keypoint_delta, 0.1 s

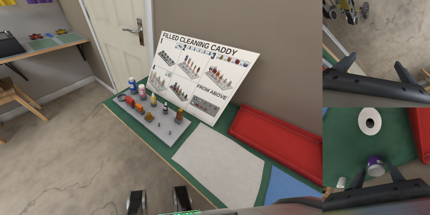R 640 379 46, 40 90 17, -40 0 92, 62. L -437 207 117, 0 100 0, -100 0 -9, 110. Base. Head -5 48. Camera 413, 0 74 67, 100 0 0

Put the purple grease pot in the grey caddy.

R500500500498499504502499495 L500500500 B500500500
